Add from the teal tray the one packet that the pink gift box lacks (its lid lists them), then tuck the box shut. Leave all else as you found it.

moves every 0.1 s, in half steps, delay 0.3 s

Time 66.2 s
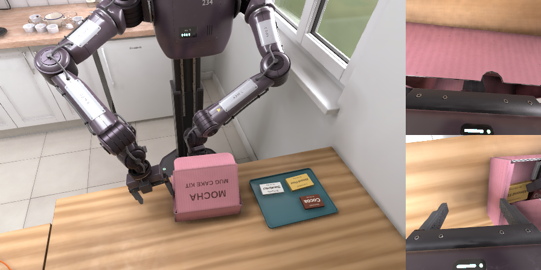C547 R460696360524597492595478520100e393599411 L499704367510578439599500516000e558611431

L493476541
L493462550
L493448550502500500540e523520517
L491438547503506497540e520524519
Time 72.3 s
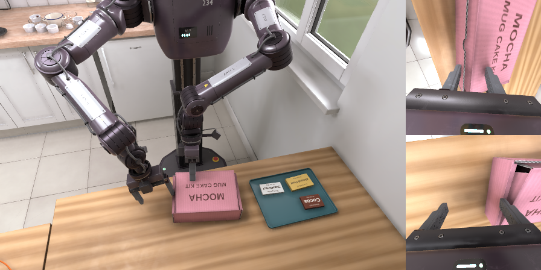C547 R461696360525597492595477520100e393599411 L491690378502592462506462408045e552590423

L502510502508500502500
L502506502
hold
hold
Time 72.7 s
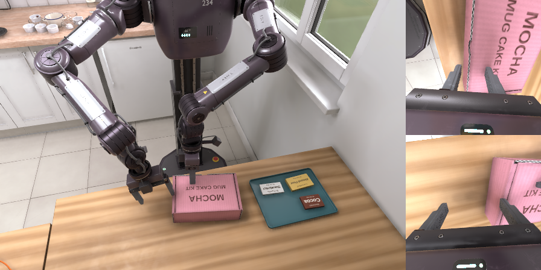C547 R461696360525597492595477520100e393599411 L491694379501597476506476403045e549592423

R496504509500502508500 L502490502
R496488509500506508500 L502474502
R496458507500510508500 L506450501
R495428505499512506500 L511430505
R485414505500510502500 L526422504
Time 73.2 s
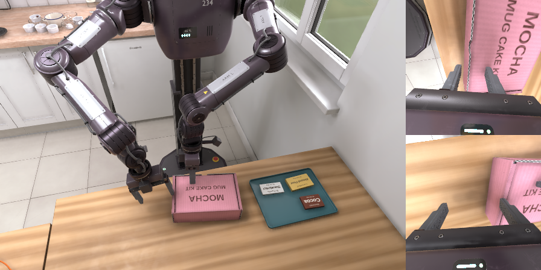C547 R460696360523597492596478518100e393599411 L491694379501597477506477403045e549592423

R472414504500506500500 L540424505
R467418501e477462511 L544430504e540454505
R467428499 L544438504
R474448498 L533454501
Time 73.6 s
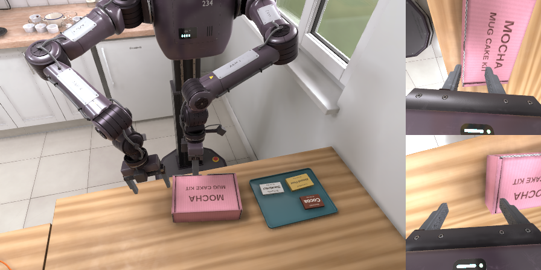C547 R457681361521597490598481510100e389594413 L495679379501597477506477403045e555585423

R485468501 L522472503
R493484503 L512488503
L503496503
hold
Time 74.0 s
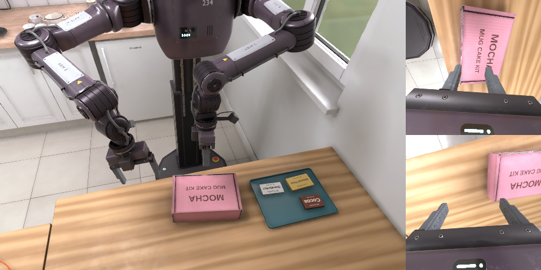C547 R451667360520597490598481510100e383587416 L502667379501597477506477403045e565576425

hold
hold
hold
hold
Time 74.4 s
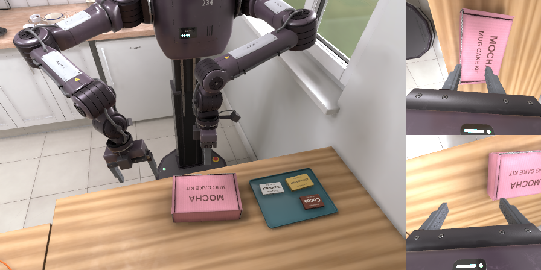C547 R450666360520597490598481510100e383587417 L503666379501597477506477403045e566575425

hold
hold
hold
hold
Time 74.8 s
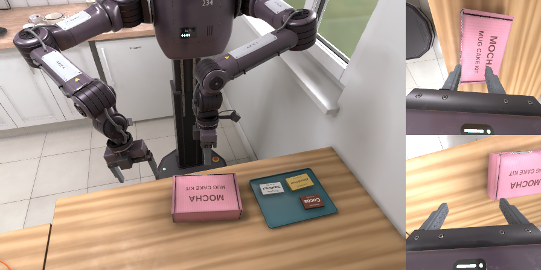C547 R450666360520597490598481510100e383587417 L503666379501597477506477403045e566575425

hold
hold
hold
hold
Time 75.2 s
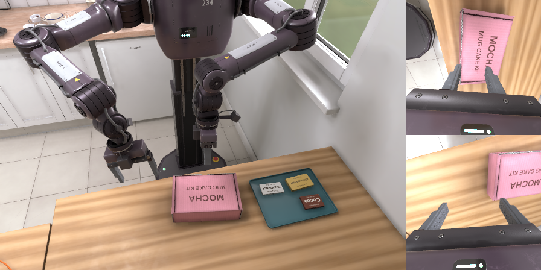C547 R450666360520597490598481510100e383587417 L503666379501597477506477403045e566575425

done
